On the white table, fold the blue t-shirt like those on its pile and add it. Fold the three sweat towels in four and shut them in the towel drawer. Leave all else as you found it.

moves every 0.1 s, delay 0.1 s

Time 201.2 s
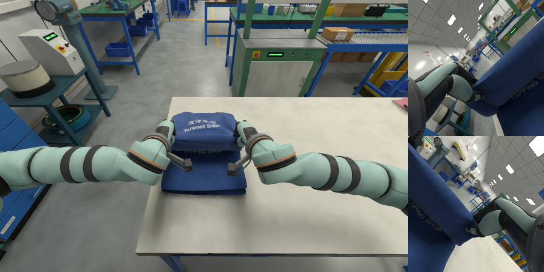C545 R519594341493587548488452587003t517527605i518544606m503542605e598575285 L470594341501588548500548412004t510475605i518459605m502459607e395567292 E500535

R500511484 L500511484
R499511485501500500500 L500510485501500501500
R500509487 L500509487
R500507489e501504497 L500507490501500500500
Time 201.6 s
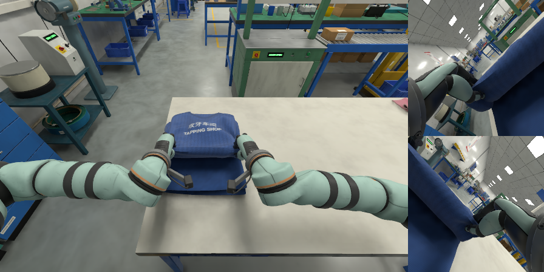C545 R519600334493587549488450586003t517527605i518544606m503542605e599580282 L470600335500587549500549413004t510475605i518459605m502459607e395572290 E500535

R500505492 L499504492
L499502495
hold
hold
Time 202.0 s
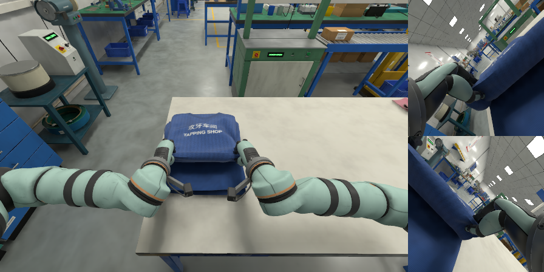C545 R520602332493587549488450586003t517527605i518544606m503542605e600582281 L470602333500587550500550413004t510475605i518459605m502459607e395575289 E500535

hold
E500502
R500498498501500500500 E500517
E500538
E500553
E500548
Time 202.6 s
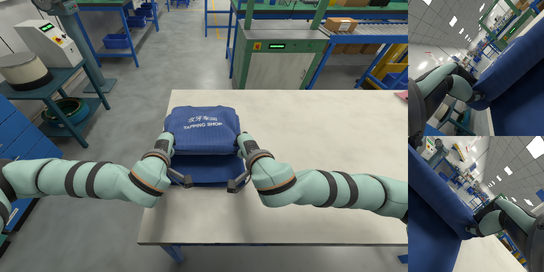C549 R520601333493586550488450586003t517527605i518544606m503542605e600581282 L470601333500587550500550413004t510475605i518459605m502459607e395574290 E500539

hold
hold
hold
hold
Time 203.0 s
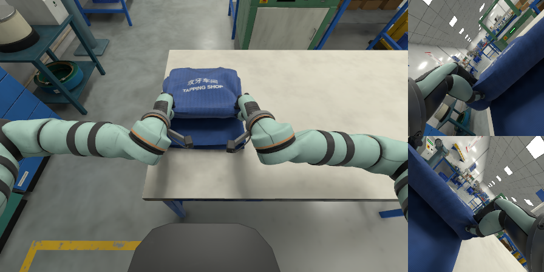C558 R519598335493586550488450586003t517527605i518544606m503542605e600579284 L470598336500587550500550413004t510475605i518459605m502459607e395571292 E500548

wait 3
R500500497 L500500497
R500502495 L500501494
R499503492 L500503492
R499504490 L500505490
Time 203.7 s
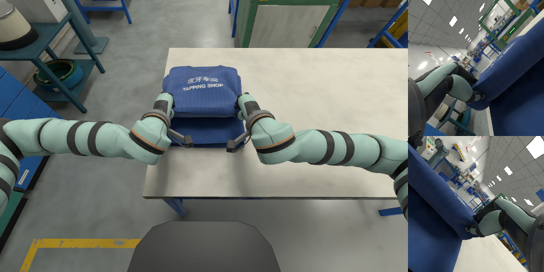C558 R519599334493586550488450586003t517527605i518544606m503542605e600579284 L470599335500587550500550413004t510475605i518459605m502459607e395572292 E500549

R500506489 L500506488
R500507488 L500506488e500506498
R500508487 L500507487e500506498
R500508487 L500508487e500508496
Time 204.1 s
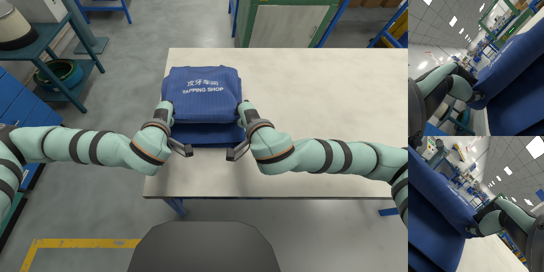C558 R519602330493586550488450586003t517527605i518544606m503542605e600583281 L470602331500587550500550413004t510475605i518459605m502459607e395575290 E500549

R500507488 L500508488
R500507488 L500508488
R500508489 L500507489
R500507490 L500506490
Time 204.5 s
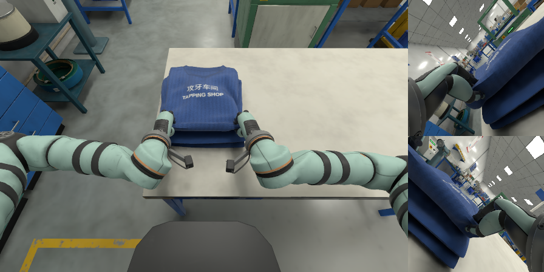C558 R519606325493586550488450585003t517527605i518544606m503542605e600586278 L470606326500587550500550413004t510475605i518459605m502459607e395580288 E500549

R500505492e500502499 L500505492
R500503494 L500504494
hold
hold
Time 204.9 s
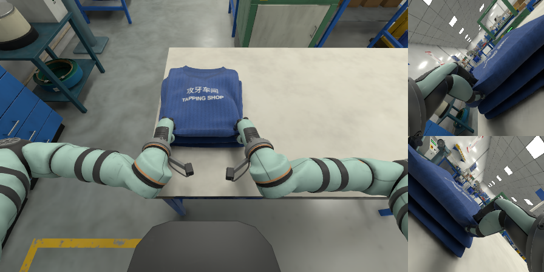C558 R519609322493586550488450585003t517527605i518544606m503542605e600588277 L470609322500587550500550413004t510475605i518459605m502459607e395583286 E500549

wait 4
R500499498t498523491i498485493m501494497 Lt504476492i498512495m502508495
R500499498499500500500t497507497i499501499m500508500 L499499498499500500500t503491497i500496500m501493498
Rt496487500i500520501m500524501 Lt502511500i500475502m501477499
R499498498499500500500t496478499i500529499m501528500 L500498498499500500500t502519500i500472501m501473500
R500498498499500500500t497475499i500525498m501523499 L500498498499500500500t501523500i499475499m502474499
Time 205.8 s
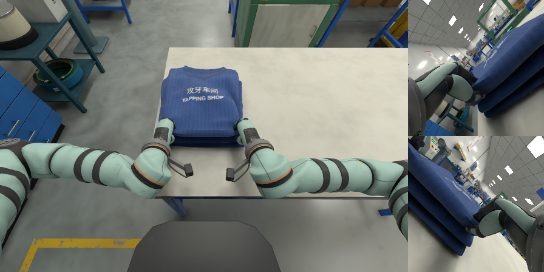C558 R519609321493587549488450586010t515527605i518549606m503550606e600588277 L470609322500587549500549413010t512475604i519453606m502451606e395583286 E500549

R500498498499500500500t499485499i500514498m501513499 L500498498499500500500t501514500i499485498m501486499
R500498498499500500500t500494499i500504499m500505499 L500498498499500500500t500505499i499493498
R500498498499500500500t500499500 Li500498500
Rt500501500 L500498498499500500500
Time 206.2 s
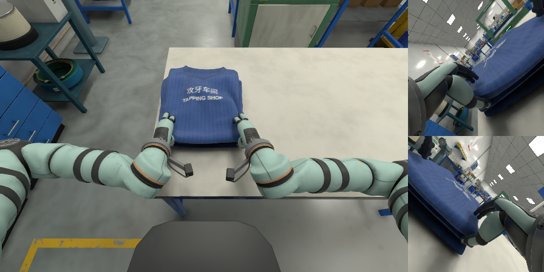C558 R519609321493588548488452587056t513505604i518573605m504573605e600588277 L470609321500588548500548412055t513495605i518427605m503427606e395583286 E500549

R500498499499500500500
L500498498499500500500
R500498498499500500500
L500498498499500500500
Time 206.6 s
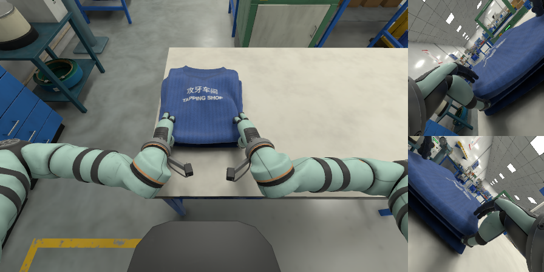C558 R519609321493588546488453587055t513506604i518573605m503573605e600588277 L470608321500589546500546411055t513495604i518427606m503427606e395583286 E500549

R499499498499500499500 Le500496502
L500498498499500500500
R500498499499500500500
R500498498 L500499499499500500500
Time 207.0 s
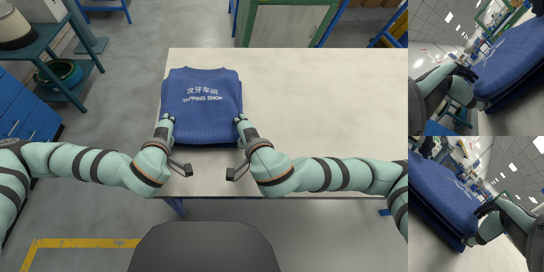C558 R519609320494589545487455588055t513506604i518573605m503573605e599588277 L470608321500589545500545411055t513495604i518427606m503427606e395583287 E500549

R500498498499500500500
L500498498
hold
hold
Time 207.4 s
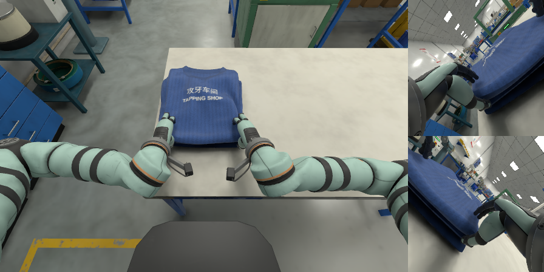C558 R519609320494590544487456589055t513506604i518573605m503573605e600588277 L470608321500590544500544410055t513495604i518427606m503427606e395583287 E500549

hold
R501493499498499500500 L499493499498501500500
R501487498496498499500 L498487499495503500500
R501483498494497498500e496512493 L498483499494505500500
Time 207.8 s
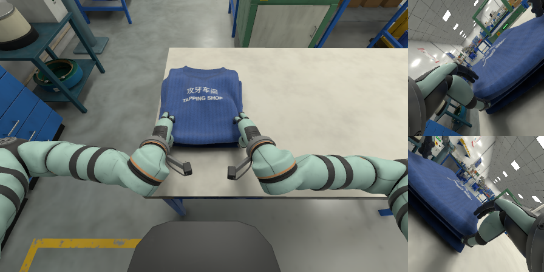C558 R520607320494591541486458590055t513506604i518573605m503573605e600587277 L469607320500591542499542409055t513495604i518427606m503427606e395582287 E500549

R496478497494495499500e469558467 L497481498493506500500
R502478499494495499500e441581449 L497480498492507501500e491496496
R514482501493495497500e416572447 L496479498492509502500e501540475
R517485501493494497500e401548461 L492479500493510502500e512561465
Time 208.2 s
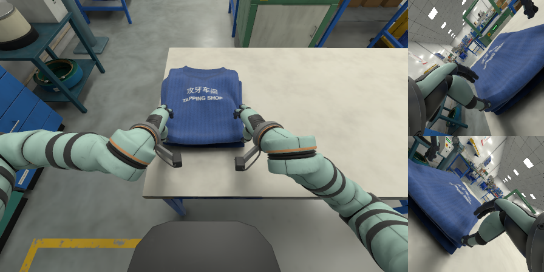C558 R520598319493595531479468592055t513506604i518573605m503573605e587607265 L468599320503595531488531406055t513495604i518428606m503427606e391576287 E500549

R517486501493493497500e433517491 L487481501494509502500e510540475
R518485502494492496500e483495517 L487483501494510503500e497505492
R522484504495492496500e514487527 L490484502494511503500
R526486505494492496500e534482527 L489484502494510503500
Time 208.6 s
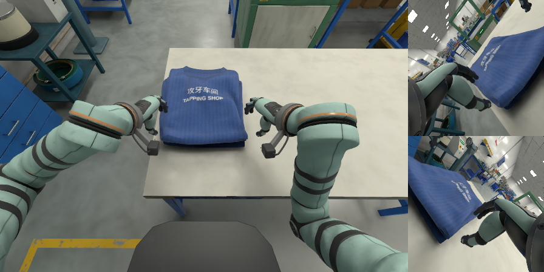C558 R529593320494598520466479592055t513506604i518573605m503573605e561618260 L464591320504598520472520406055t513495604i518428606m503427606e393591278 E500549

R529487505494492497500e552476523 L487484501494510502500
R531487505494492497500e560471516 L486486501494511502500
R534489506494492497500e556469508 L484488502494511503500
R536491507494492498500e544473501 L484489503494510502500
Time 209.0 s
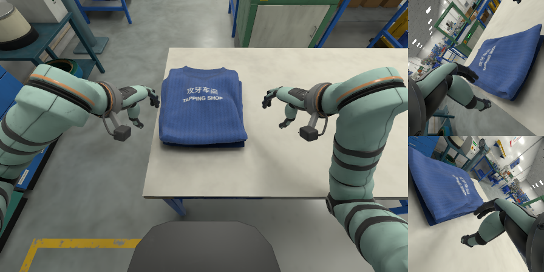C558 R542588323497599510454490588055t513506604i518573605m503573605e582608269 L457585321503599510456510411055t513495604i518428606m503427606e385583277 E500549

R535494508494492498500e528481498 L484492503494509502500
R530496507495494498500e516488499 L486495503495507502500
R523497505497496499500 L489498502497506501500
R515498503498497499500 L492499501498504501500
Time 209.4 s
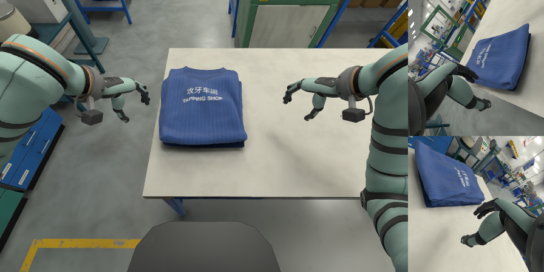C558 R556586326499600501444498583055t513506604i518573605m503573605e596599269 L451583322501600502445502417055t513495604i518428606m503427606e381579275 E500549

R507498501
hold
hold
hold
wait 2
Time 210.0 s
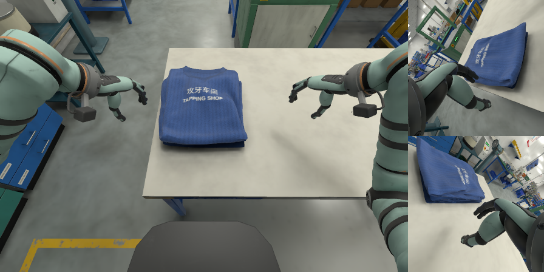C558 R559586327500600500443500582055t513506604i518573605m503573605e598597269 L449583322500600500443500418055t513495604i518428606m503427606e380578275 E500549

R499499499
hold
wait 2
B500498500
B500494500
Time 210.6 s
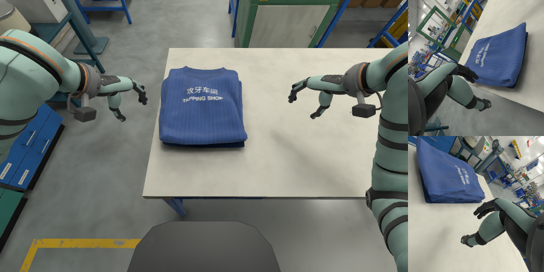C558 R559586327500600500443500582055t513506604i518573605m503573605e598597269 L449583322500600500443500418055t513495604i518428606m503427606e380578275 E500549

B500489500
B500484500
B500479500
B500475500
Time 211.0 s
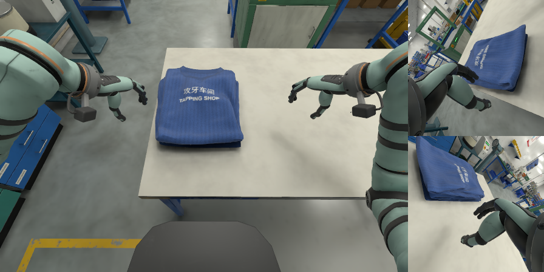C558 R559586327500600500443500582055t513506604i518573605m503573605e599597269 L449583322501600500443501418055t513495604i518428606m503427606e381578275 E500549

B499470500
B499466499
B499462499
B500458500
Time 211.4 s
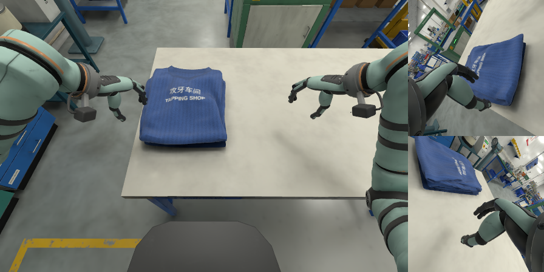C558 R559586327500600500443500582055t513506604i518573605m503573605e601597269 L449583322501600500443501418055t513495604i518428606m503427606e383578275 E500549

B500454500
B499450499
B499447499
B499444500
